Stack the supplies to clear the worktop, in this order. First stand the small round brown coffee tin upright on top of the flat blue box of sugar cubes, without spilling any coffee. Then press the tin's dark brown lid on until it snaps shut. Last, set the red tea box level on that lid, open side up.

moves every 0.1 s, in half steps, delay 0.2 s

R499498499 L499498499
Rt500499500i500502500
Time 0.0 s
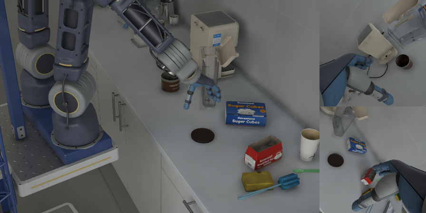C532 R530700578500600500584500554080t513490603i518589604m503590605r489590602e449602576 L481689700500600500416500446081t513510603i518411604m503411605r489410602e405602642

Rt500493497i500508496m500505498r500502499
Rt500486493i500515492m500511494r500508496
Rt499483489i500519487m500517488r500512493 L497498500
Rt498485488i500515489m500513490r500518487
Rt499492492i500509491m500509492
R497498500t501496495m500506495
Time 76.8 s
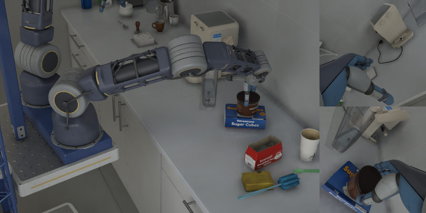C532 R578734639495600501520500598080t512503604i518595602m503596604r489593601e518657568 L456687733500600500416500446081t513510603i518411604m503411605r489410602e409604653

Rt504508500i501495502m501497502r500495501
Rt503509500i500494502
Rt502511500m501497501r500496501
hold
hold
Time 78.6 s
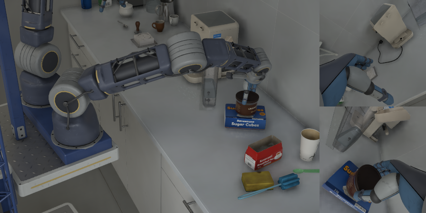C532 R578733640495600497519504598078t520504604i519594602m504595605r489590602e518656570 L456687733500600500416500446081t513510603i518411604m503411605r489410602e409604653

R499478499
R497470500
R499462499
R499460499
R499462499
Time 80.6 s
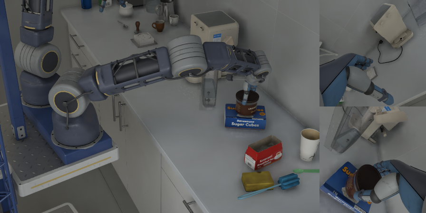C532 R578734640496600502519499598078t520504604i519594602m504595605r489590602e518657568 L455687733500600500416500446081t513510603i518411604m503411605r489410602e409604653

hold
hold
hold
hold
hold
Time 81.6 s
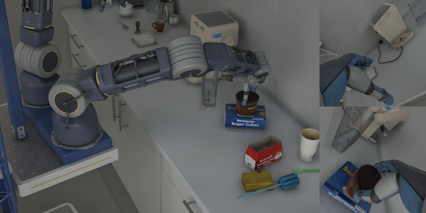C532 R578734640495600502519499598078t520504604i519594602m504595605r489590602e518657568 L456687733500600500416500446081t513510603i518411604m503411605r489410602e409604653

R499496496
R499500496503500500500
R499502499
hold
R497502500
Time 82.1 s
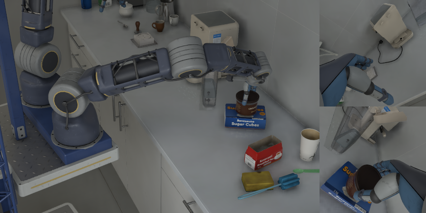C532 R578734639495600504519497598078t520504604i519594602m504595605r489590602e518657567 L456687733500600500416500446081t513510603i518411604m503411605r489410602e409604653

hold
R499500499
hold
hold
hold
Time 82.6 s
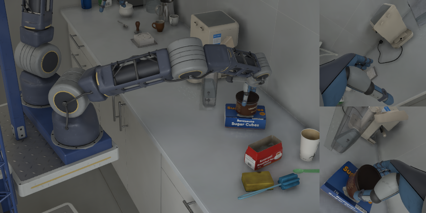C532 R578735639495600504519497598078t520504604i519594602m504595605r489590602e519658567 L456687733500600500416500446081t513510603i518411604m503411605r489410602e409604653

Rt498498500i501505497m500507498r499507498
Rt497488499i501507496m500510497r498512495
Rt496486499i501507496m500511496r498512495
Rt497486498m500503499r500506497
Rt498488497i499500501m500498501r501499501
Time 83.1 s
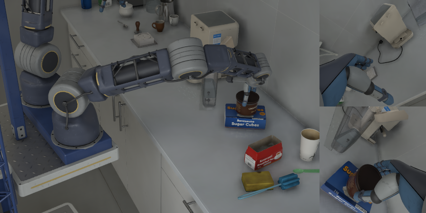C532 R578735639495600504519497598080t518498604i520599599m504602603r488598599e519658567 L456687733500600500416500446081t513510603i518411604m503411605r489410602e409604653

Rt499495498i499496502m500496501r501496502
Rt500499500i499497502r501496502
Rt500503501
Ri500499501
Ri500500501
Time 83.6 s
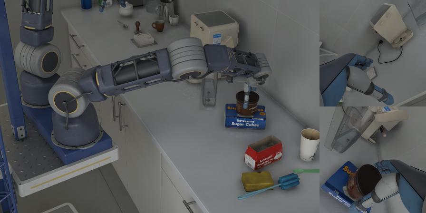C532 R578735639495600504519497598080t515486602i519599600m504601603r489598599e519658567 L456687733500600500416500446081t513510603i518411604m503411605r489410602e409604653

Rt500501501
hold
R499496499
R499484499
R497472500
R497468500
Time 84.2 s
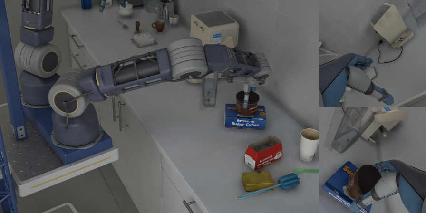C532 R578734639495600504519497598080t515489603i519597601m504601603r489598599e518657567 L456687733500600500416500446081t513510603i518411604m503411605r489410602e409604653

R499470499
R499480499
hold
hold
hold
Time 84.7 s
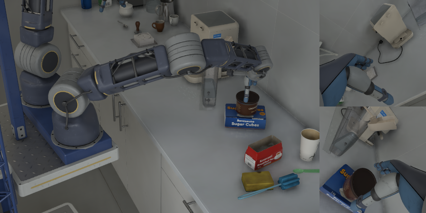C532 R578728639495600504519497598080t515489603i519597601m504601603r489598599e517654567 L456687733500600500416500446081t513510603i518411604m503411605r489410602e409604653

R499494510496500496500t497511501i499481504m500477502r501482503
R501492518493500490500
R500492514494500491500t498508501i499485503r501486502
R499496504t499500500i499490500m499488500r500488500
Rt500497500i500486500m499488500r500488500
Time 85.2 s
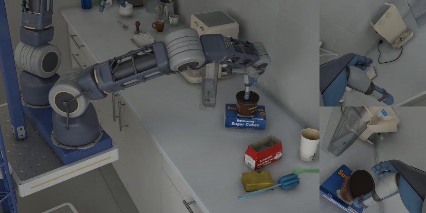C532 R579727642500600500519500598069t513498604i518580605m504580605r490581602e516652570 L456687733500600500416500446081t513510603i518411604m503411605r489410602e409604653

Rt500498500i500487500m500488500r500489500
Rt500501500i500494500m500490500r500490500
Rt500513500i500495500m500495500r500495500
Rm500497500r500495500
Rt500512500r500498500
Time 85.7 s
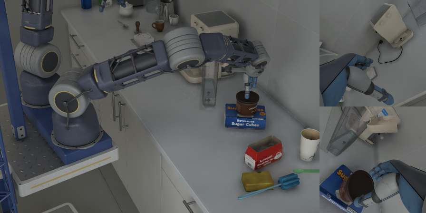C532 R579727642500600500519500598053t512499605i518566605m503565605r490566602e516652570 L456687733500600500416500446081t513510603i518411604m503411605r489410602e409604653

Ri500501500
Rt501507500i500495500m500497500
Rt500504500i500499500m500499500
Rt500506500i500497500m500498500
Rt501516497i500493499m500497499
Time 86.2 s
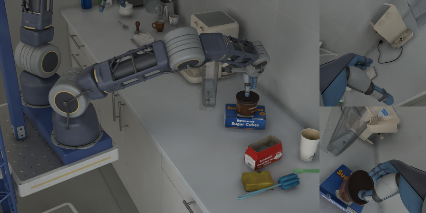C532 R579727642500600500519500598035t513514605i518561605m503562605r490564602e516652570 L456687733500600500416500446081t513510603i518411604m503411605r489410602e409604653

Rt500501500i500502500m500501500
hold
hold
R499506499
R497514497
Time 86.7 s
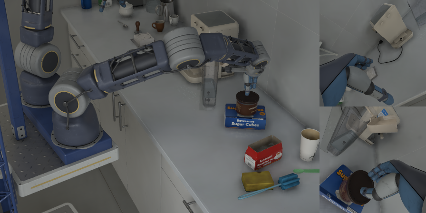C532 R579727642500600500519500598034t513516604i518563605m503563605r490564602e516652570 L456687733500600500416500446081t513510603i518411604m503411605r489410602e409604653

R496520499
R497520500
R500518500
R499514499
R499520499
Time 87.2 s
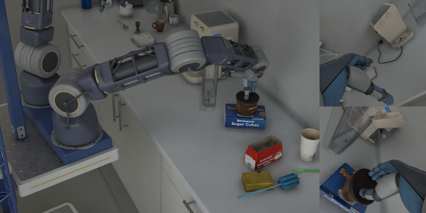C532 R579732642500600500519500598035t513515604i518563605m503563605r490564602e517654570 L455687733500600500416500446081t513510603i518411604m503411605r489410602e409604653

R497526497
R497532497i500500501
R496534496t499502500m500502501
R497536494
R497538494i499502501m500503501
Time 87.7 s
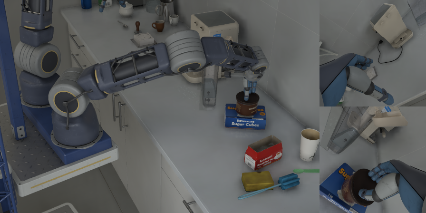C532 R579732642500600500520500598036t513514604i518562605m503562605r490564602e518654570 L455687733500600500416500446081t513510603i518411604m503411605r489410602e409603653

Rt498504500
hold
R496540493i499503501
Rt498505501m500504502
R496538493
R497530494t498505501i499503501
R497522494t498505500i499503501
R496512496
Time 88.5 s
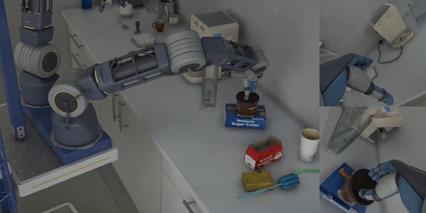C532 R579732642500600500520500598035t513515605i518563605m503563605r490564602e518654570 L455687733500600500416500446081t513510603i518411604m503411605r489410602e409604653

R496502496
R497492497t498503499i499502500
R499482499
R497474500t500498500i500499500m500499500
R499476499t501497500i501498499m500498499
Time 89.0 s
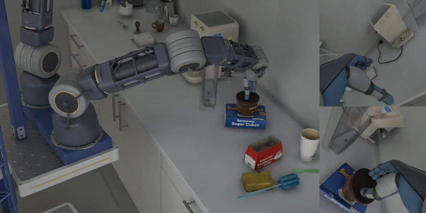C532 R579729642500600500519500598034t511519604i517565606m503566607r490564602e517653570 L456687733500600500416500446081t513510603i518411604m503411605r489410602e409604653

R499486499t501497500
Rt501498500
hold
hold
R500484492500496500500t500488500i500512500m500511500r500511500
R500468480500490500500t500476500i500523500m500519501r500519500
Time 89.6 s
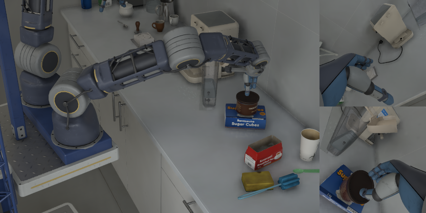C532 R579727642500600500519500598035t512516604i518563605m503564606r490564602e516651570 L456687733500600500416500446081t513510603i518411604m503411605r489410602e408604653

R503470458500484500500i500519500m500519500r500518500
R506482435500480500500m500514499r500512499
R509498418500474500500i500504499r500507499
R509508412501468499500
R509514412500464500500
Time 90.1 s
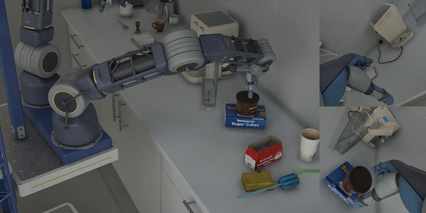C532 R580722631500600500507500600079t512493604i518584605m503585606r490584602e516653562 L456687733500600500416500446081t513510603i518411604m503411605r489410602e409604653

R509514412500464500500i500501500
R509514415500466500500
R509514415500466500500
R507516414500466500500
R507518411500466500500
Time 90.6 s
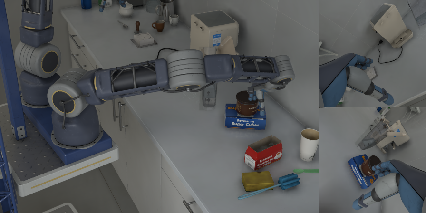C532 R583726606500600500472500596080t512492604i518587605m503587605r490587602e518664555 L456687733500600500416500446081t513510603i518411604m503411605r489410602e409604653

R509524415500470500500
R507532425499476501500
R504536451499484501500
R502534473499490499500
R500520489
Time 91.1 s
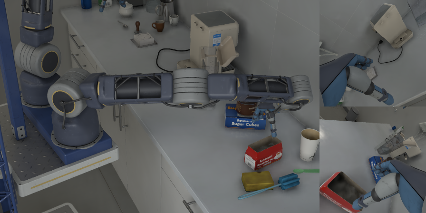C532 R585733587500600501450499587080t512492604i518587605m503587605r490587602e522677555 L456687733500600500416500446081t513510603i518411604m503411605r489410602e409604653

R499506496
hold
hold
R499518501
R500538503
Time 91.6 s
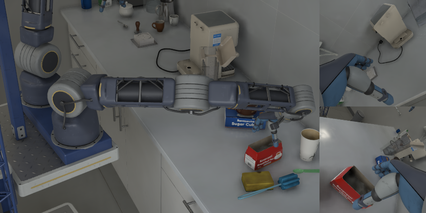C532 R585737585500600500448500585080t512492604i518587605m503587605r490587602e522678555 L456687733500600500416500446081t513510603i518411604m503411605r489410602e409604653

R500554503
R500556500500502500500
R499548499
R497530500
R499514501
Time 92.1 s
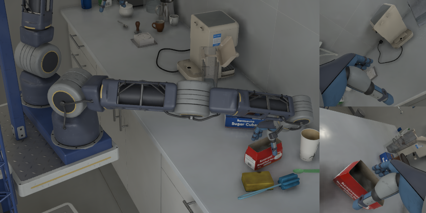C532 R586750585500600500448500586080t512492604i518587605m503587605r490587602e523686556 L456687733500600500416500446081t513510603i518411604m503411605r489410602e409604653

hold
R499498499
hold
Rt500507500i500494500m500494500r500493500
Rt500513500i500487500m500488500r500487500
Rt500513500i500487500m500488500r500487500
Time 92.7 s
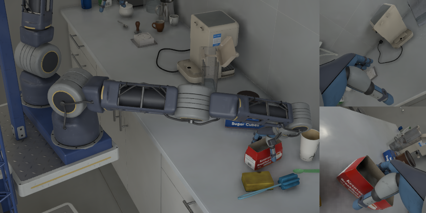C532 R586752585500600500448500586075t513496605i518583605m503584605r490583602e523687557 L456687733500600500416500446081t513510603i518411604m503411605r489410602e409604653

Rt500512500i500488500m500488500r500487500
Rt500502500i500498500m500499500r500494500
Rt500506500i500497500m500499500r500498500
Rt500511500i500496500
Ri500495500m500498500r500498500
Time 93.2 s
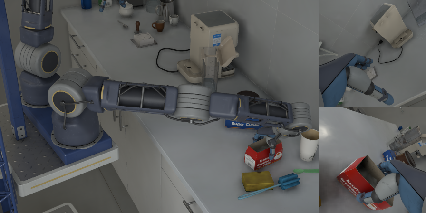C532 R586752585500600500448500586055t513506604i518572605m503574605r489572602e523687557 L456687733500600500416500446081t513510603i518411604m503411605r489410602e409604653

Rt500511500i500493500m500497500
hold
hold
Rt500510499
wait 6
R497484500
R499466501
R499446510500504500500
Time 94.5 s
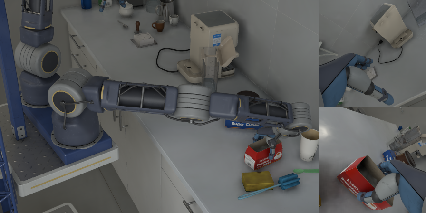C532 R586750585500600500449500586052t513507604i518571605m503572605r489572602e523687556 L456687733500600500416500446081t513510603i518411604m503411605r489410602e409604653

R496432521500510500500
R494424540500518500500e487442484
R491424559500524500500e485438487
R490430575500528500500
R487438583500532500500
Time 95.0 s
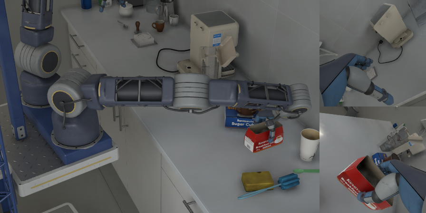C532 R585734593500600500459500591052t513507604i518571605m503572605r489572602e521673554 L456687733500600500416500446081t513510603i518411604m503411605r489410602e409604653

R488448588500534500500
R487452589500534500500
R487454592501534501500
R487456592501534499500
R487460592501532499500
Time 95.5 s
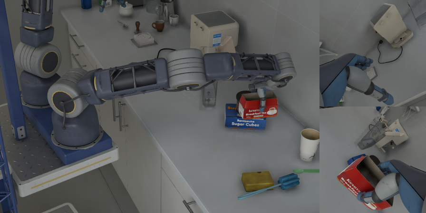C532 R582721617499600500489500599052t513507604i518571605m503572605r489572602e517657558 L456687733500600500416500446081t513510603i518411604m503411605r489410602e408604653

R488464590500530500500
R490482581500524500500
R490500566501518499500
R493518541501512499500
R496526521500506500500
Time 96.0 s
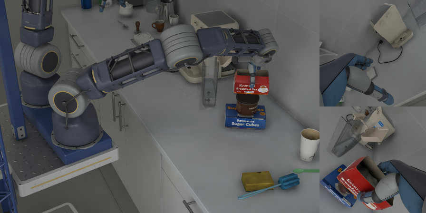C532 R579716640500600500514500599052t513507604i518571605m503572605r489572602e514648569 L456687733500600500416500446081t513510603i518411604m503411605r489410602e409604653

R497520508
R499506501
hold
hold
hold
R500512497503500497500
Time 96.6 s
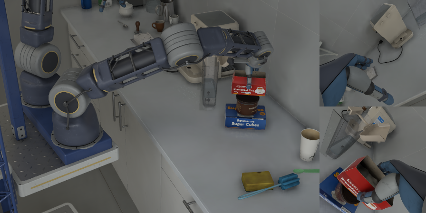C532 R579719642500600500516500599052t513507604i518571605m503572605r489572602e515649571 L455687733500600500416500446081t513510603i518411604m503411605r489410602e408604653

R499528496504500496500
R499528496
R497516500
hold
R499500499
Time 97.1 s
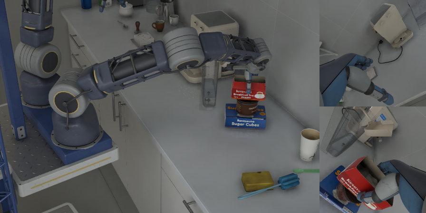C532 R579725642501600502516498599052t513507604i518571605m503572605r489572602e516652569 L456687733500600500416500446081t513510603i518411604m503411605r489410602e408604653

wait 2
Rt500508500i500495500m500499500
Rt500503500i500498500r500499500
Rt500499500i500501500m500501500r500501500
Rt500497500i500503500m500503500r500503500
Rt500495500i500505500m500506500r500506500
Rt500488500i500512500m500511500r500511500
Rt500490500i500509500m500508500
Rt500494500
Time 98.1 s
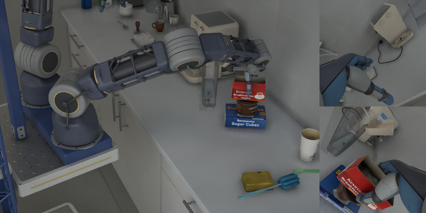C532 R579725642501600502516498599070t513498605i518581606m503581606r489581602e516652569 L456687733500600500416500446081t513510603i518411604m503411605r489410602e409604653

hold
Rt500501500
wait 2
R497496500
R497480500
R499458499
R499438499
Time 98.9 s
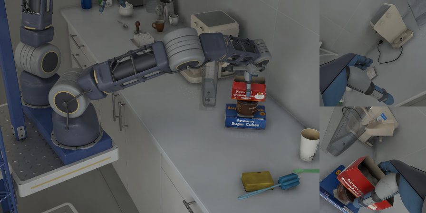C532 R579723642501600502516498599075t513496605i518583605m503583605r489584602e516651569 L456687733500600500416500446081t513510603i518411604m503411605r489410602e408604653

R494432497
R477438489
R459450476
R438466463e458452449
R421480454501500501500e449450440
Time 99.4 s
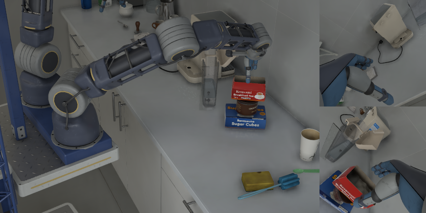C532 R573707638502600502516498599075t513496604i518583605m503583605r489584602e509641566 L456687733500600500416500446081t513510603i518411604m503411605r489410602e409604653

R415488452e441450443
R415490454e441454452
R429492460e449464460
R448494470e461474472
R470496484e479488484
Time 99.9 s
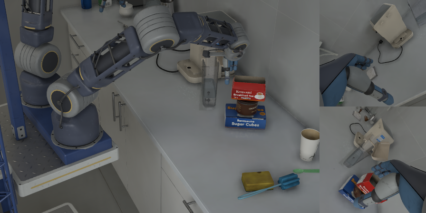C532 R555705628501600502516498599075t513496604i518583605m503583605r489584602e495629553 L455687733500600500416500446081t513510603i518411604m503411605r489410602e409604653

hold
hold
R499498499
hold
hold
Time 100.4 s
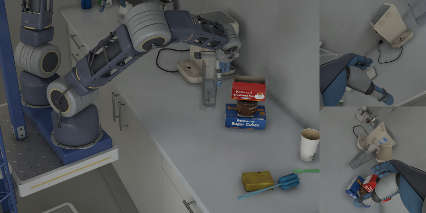C532 R551705626501600502516498599075t513495604i518583605m503583605r489584602e492627551 L456687733500600500416500446081t513510603i518411604m503411605r489410602e409604653

hold
hold
hold
hold
hold
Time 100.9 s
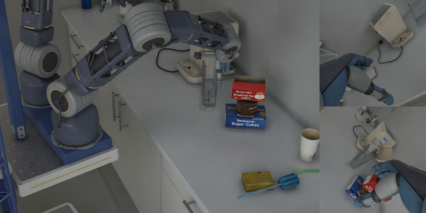C532 R551705626501600502516498599075t513495604i518583605m503583605r489584602e492627551 L456687733500600500416500446081t513510603i518411604m503411605r489410602e409604653

done
